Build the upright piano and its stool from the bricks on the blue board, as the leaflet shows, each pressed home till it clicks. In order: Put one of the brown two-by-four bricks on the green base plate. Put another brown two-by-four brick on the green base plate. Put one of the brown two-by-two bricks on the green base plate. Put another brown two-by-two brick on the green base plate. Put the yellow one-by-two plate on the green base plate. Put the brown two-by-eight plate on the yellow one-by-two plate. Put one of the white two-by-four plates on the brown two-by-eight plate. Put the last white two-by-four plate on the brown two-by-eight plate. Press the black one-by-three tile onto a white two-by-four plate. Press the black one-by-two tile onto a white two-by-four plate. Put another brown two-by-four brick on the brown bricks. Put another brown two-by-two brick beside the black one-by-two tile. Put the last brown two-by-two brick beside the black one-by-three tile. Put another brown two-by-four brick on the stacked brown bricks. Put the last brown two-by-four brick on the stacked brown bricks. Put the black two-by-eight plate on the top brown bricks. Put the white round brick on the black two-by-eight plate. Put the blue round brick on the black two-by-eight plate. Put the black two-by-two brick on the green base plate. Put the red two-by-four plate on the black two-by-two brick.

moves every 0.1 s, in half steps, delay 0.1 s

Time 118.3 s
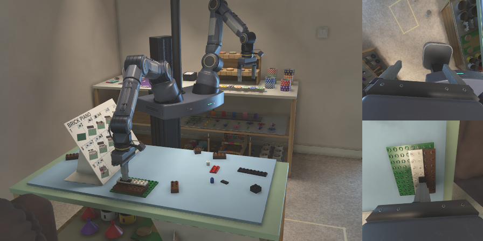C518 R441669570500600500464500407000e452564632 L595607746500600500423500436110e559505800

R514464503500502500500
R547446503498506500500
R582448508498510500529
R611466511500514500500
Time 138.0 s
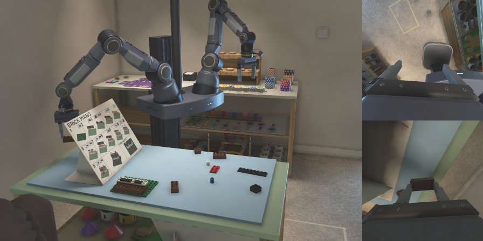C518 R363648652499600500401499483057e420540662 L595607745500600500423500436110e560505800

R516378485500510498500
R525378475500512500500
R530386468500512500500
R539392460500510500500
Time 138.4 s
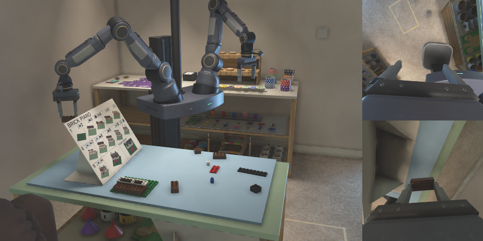C518 R366625649499600500400499490057e431525667 L595607745500600500423500436110e560505800

R547396450500510498500
R556408440500510498500
R565426429500510500500
R574456419500510500500
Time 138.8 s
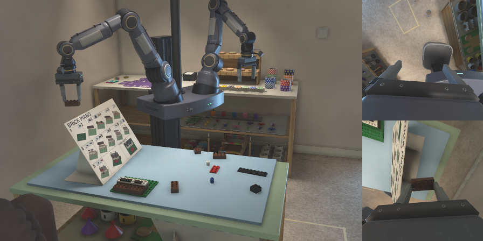C518 R376603638500600500400500498057e441517673 L595607745500600500423500436110e560505800

R579486412500512500500
R581522413500512500500
R575544420500510500500e520518460
R573560421500510500500
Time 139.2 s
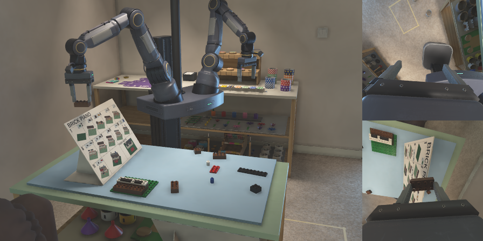C518 R395601618499600500400499507057e446515672 L595607745500600500423500436110e560505800

R568566426498510500500
R567570428498510500500
R570570427498512500500
R568570426498512500500
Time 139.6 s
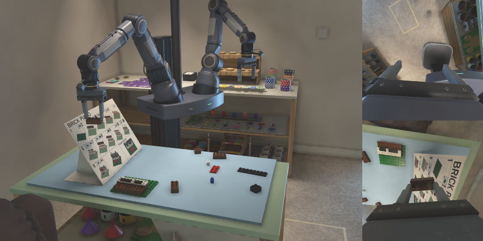C518 R410616601499600501401499515057e450522660 L595607745500600500423500436110e559505800

R567570428500510500500
R567568430500510500500
R567568428498510500500
R567570428498510500500
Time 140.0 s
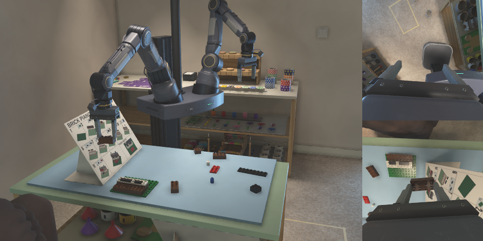C518 R423629587500600501403499523057e455533647 L595607745500600500423500436110e559505800

R564570431498510500500
R562574433498510500500
R557576438498510501500
R547576452498510500500
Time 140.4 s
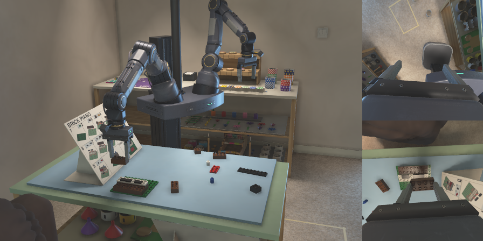C518 R439648569500600501405499531057e461550635 L595607745500600500423500436110e559505800

R532568469498508500500
R514552485
R503536495
R500516500500500500500
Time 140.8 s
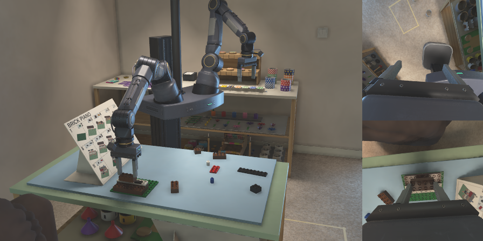C518 R445661563499600500406499535057e464566630 L595607745500600500423500436110e559505800

hold
hold
hold
R500498502
hold
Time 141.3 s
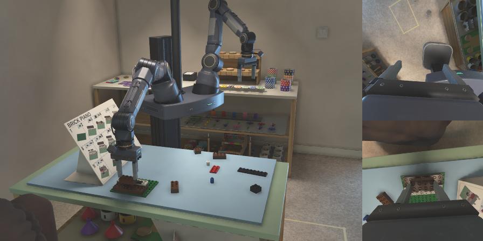C518 R445663562499600500406499535057e464568629 L595607745500600500423500436110e559505800

hold
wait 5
R501504504
R501512504
R501518504
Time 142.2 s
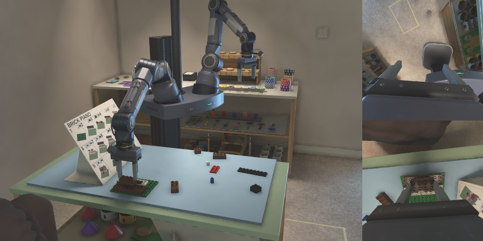C518 R445664563499600500406499535057e464568629 L595607745500600500423500436110e559505800

R500518502
R501514504
R501508506
R501502504
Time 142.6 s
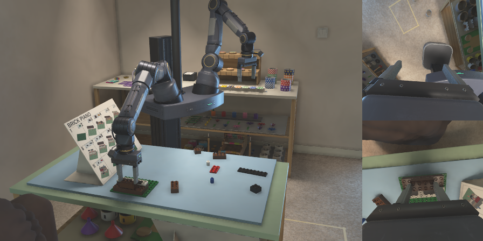C518 R445668563499600500406499535057e464571629 L595607745500600500423500436110e559505800

hold
hold
R501510502
R501520502
R500526502
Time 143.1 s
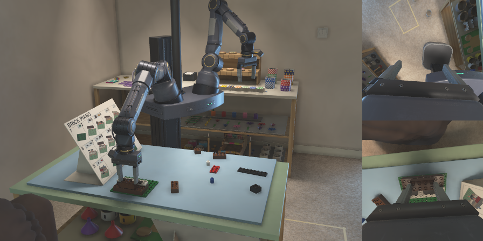C518 R445668563499600500406499535057e464571629 L595607745500600500423500436110e559505800

R500532502
hold
hold
hold
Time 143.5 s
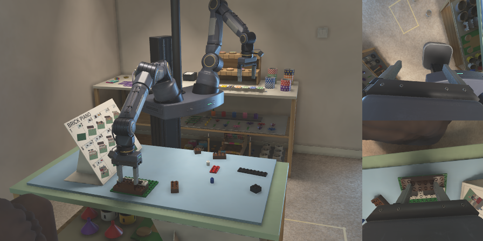C518 R445669563500600500406500535057e464573628 L595607746500600500423500436110e560505800

R501512502500500500510
R501500502500500500506
R501498502
hold
hold
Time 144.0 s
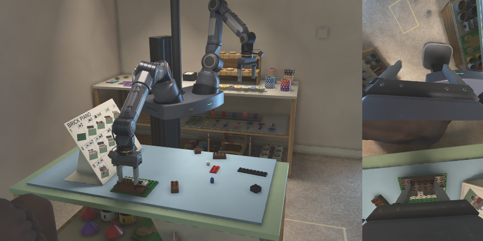C518 R445669563500600500406500535065e464571629 L595607745500600500423500436110e559505800

hold
hold
R494472509
R485446519500496500500
R468422539500492500500
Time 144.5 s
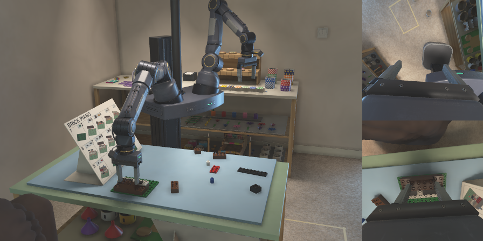C518 R445667564500600500406500535063e464569629 L595607745500600500423500436110e559505800

R452412562500488500468e490400533
R441408574500486500500e483396543
R438414577500486500500e473406549
R437416579502486500500e468414556
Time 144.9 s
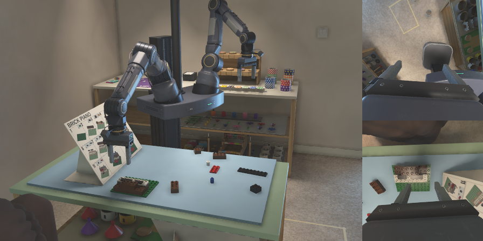C518 R435650575500600499404500528063e461549636 L595607745500600500423500436110e559505800

R435416581502486500500e469422560
R435418581502488500500
R435418581500488500500
R435418579500486500500
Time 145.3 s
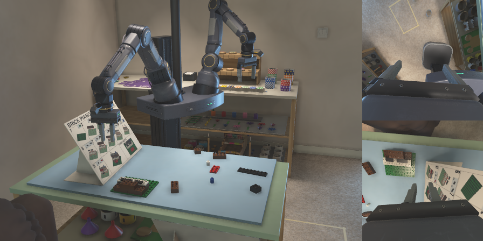C518 R421632592500600500402500518031e454531649 L595607745500600500423500436110e559505800

R432416582502486500500
R432422582502486500500
R430430582500486500500
R425440587500486500500
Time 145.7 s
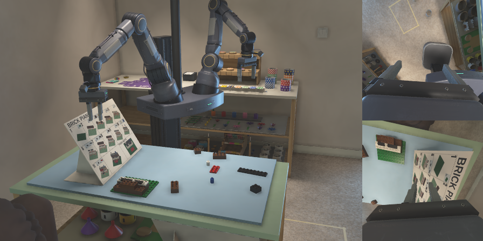C518 R407614609500600500400500507031e449519664 L595607745500600500423500436110e559505800

R420450589502488500500
R416466590502488500500
R410480591500486500500
R413500594500486500500
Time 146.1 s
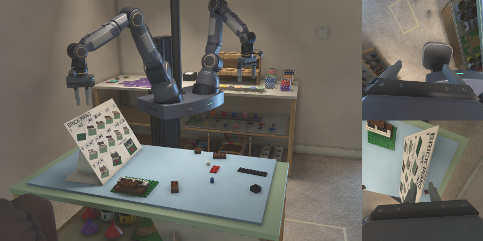C518 R389604628500600500400500497031e445514674 L595607745500600500423500436110e559505800

R416518597500486500500
R435542595500486500500
R454562596500486500500
R479580592502486500500
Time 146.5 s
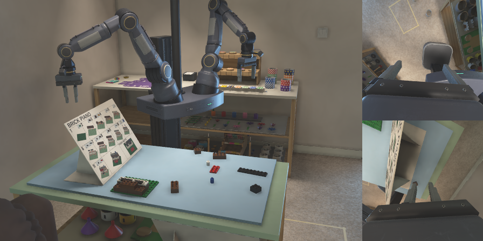C518 R373606645500600499401500488031e439517674 L595607745500600500423500436110e559505800

R500594584501486502500
R517600574500486502500
R526606570500486500500
R533608566500486500500
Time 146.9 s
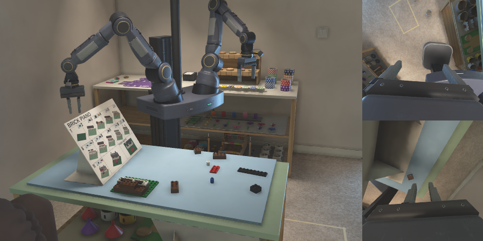C518 R370627666500600500403500477031e432521673 L595607745500600500423500436110e559505800

R538610557500486500500
R546606538500486502500
R553606526500488502500
R550596512500490500500
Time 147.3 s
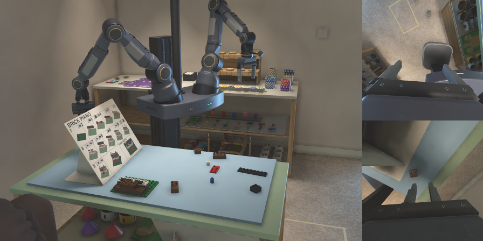C518 R378652678500600500406500466031e423529672 L595607745500600500423500436110e559505800

R540582504500490500500
R523560499
R508540500500498500500
R502520500
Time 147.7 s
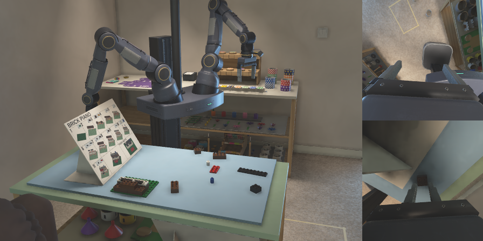C518 R387670679500600500408500460031e414538672 L595607745500600500423500436110e559505800

hold
hold
hold
hold
hold
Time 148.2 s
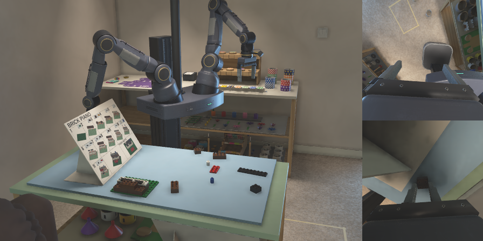C518 R387673679500600500408500460031e412540672 L595607745500600500423500436110e559505800

hold
R500500500
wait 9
R496472501500498500500e518482492
R487442501500494500500
R469414499500488500500
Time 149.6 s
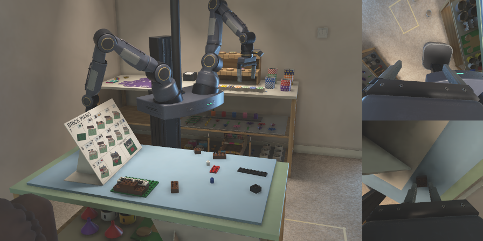C518 R386669679500600500409500459031e413539671 L595607745500600500423500436110e559505800

R453398497500484500500
R449388481500482500500
R453386466500480500500
R463388452500480500500
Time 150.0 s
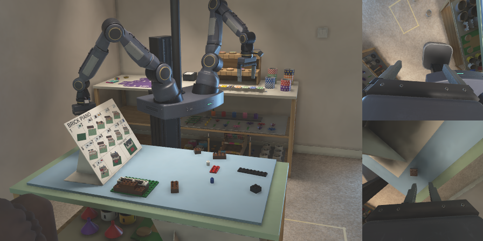C518 R376647676500600500414500448031e423528673 L595607745500600500423500436110e560505800

R467386442500480500500
R475394436500482500500
R481396427500482500500
R496400417500480500500
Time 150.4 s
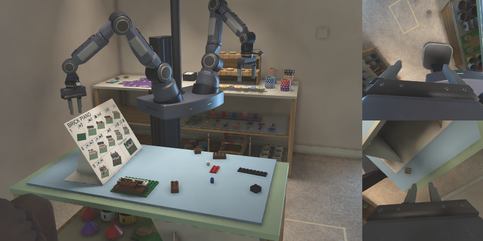C518 R370623663500600500423500437031e432520676 L595607745500600500423500436110e559505800

R515412413500480500500
R540430407500480500500
R560450406500480500500
R580472409500482500500
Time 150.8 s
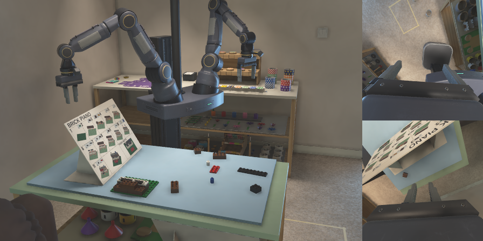C518 R375605644500600500433500426031e438516677 L595607745500600500423500436110e559505800

R595490416498482500500
R609508434498480500500
R616522457500480500500
R620534480500480500500
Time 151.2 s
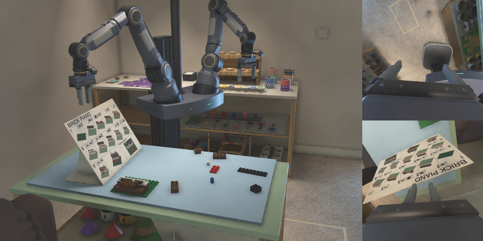C518 R396605627499600500445500417031e444512679 L595607745500600500423500436110e559505800

R619542501500480500500
R617550517500482498500
R611554527500482498500
R611556534498480500500
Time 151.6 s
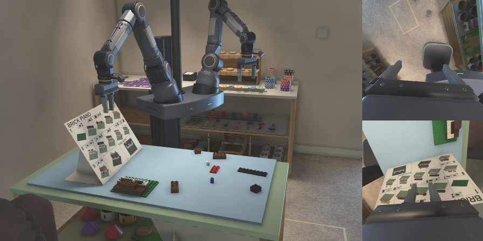C518 R419613627499600500456500410031e448509684 L595607745500600500423500436110e559505800

R613558536498480500500
R612556538500480498500
R609556535500482498500
R609556535500482500500
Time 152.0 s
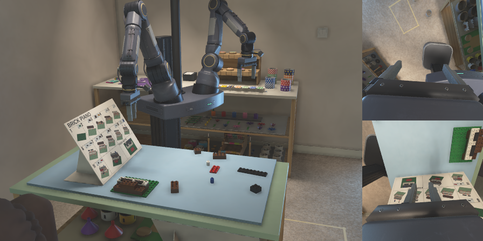C518 R446627635500600500471500404031e449508685 L595607745500600500423500436110e559505800

R609556535500480500500
R611556536500480500500
R613558536500480498500
R613558536500482498500
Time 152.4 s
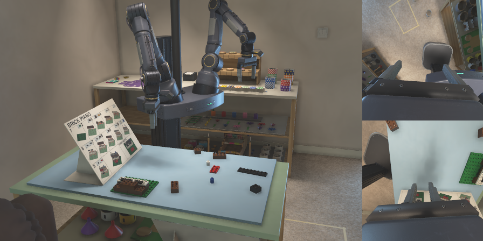C518 R470640643499600500486500401031e453511676 L595607745500600500423500436110e559505800

R607556535500482500500
R609558535500482500500
R609558535500482498500
R609558535500482498500
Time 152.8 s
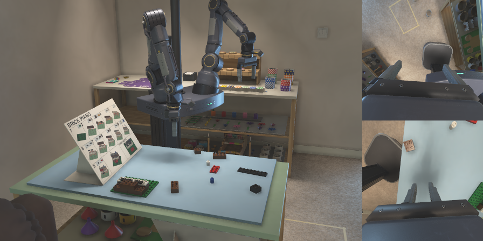C518 R491651649499600500498500400031e473518661 L595607745500600500423500436110e559505800

R605560534498482500500
R586558527498484500500
R567554523500486498500
R540548514500492498500
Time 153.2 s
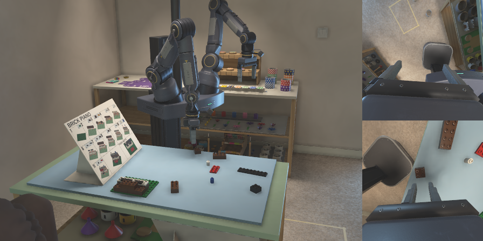C518 R515666657499600500513500401031e504528658 L595607745500600500423500436110e559505800

R517536506
R503520503
hold
hold
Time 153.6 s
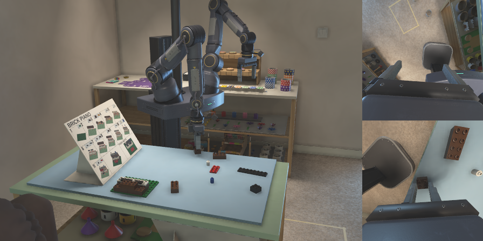C518 R518673658500600500515500401031e515536659 L595607745500600500423500436110e559505800

hold
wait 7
R498506501
R498510501
R500510502
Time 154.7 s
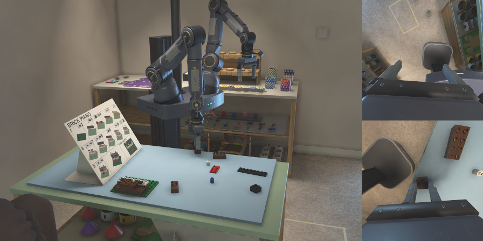C518 R518673658500600500515500401031e516536659 L595607745500600500423500436110e559505800

R500508500
hold
R500502502
R500502502500500500483
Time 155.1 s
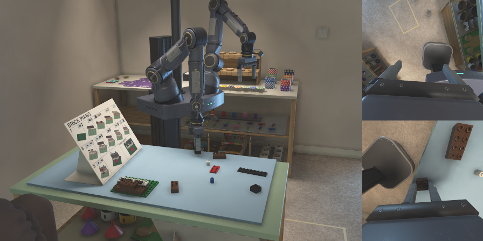C518 R518675658500600500515500401031e517538658 L595607745500600500423500436110e559505800

hold
hold
hold
hold
hold
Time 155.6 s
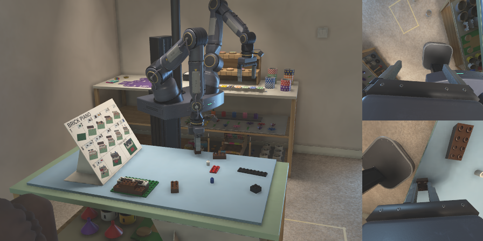C518 R518675658500600500515500401025e518538658 L595607745500600500423500436110e559505800

hold
hold
R493476494
R488452483500504500500
R468442455500510500500
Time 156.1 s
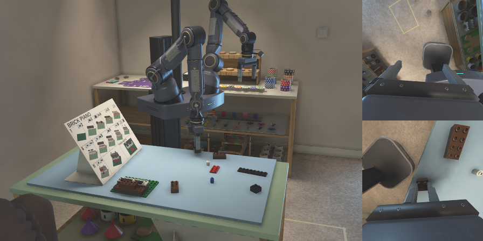C518 R518672657500600500515500401025e515537658 L595607745500600500423500436110e559505800

R450444426500512500500
R437456404500514500500e359478463
R435472397500516500500e384496471
R432480392500516500500
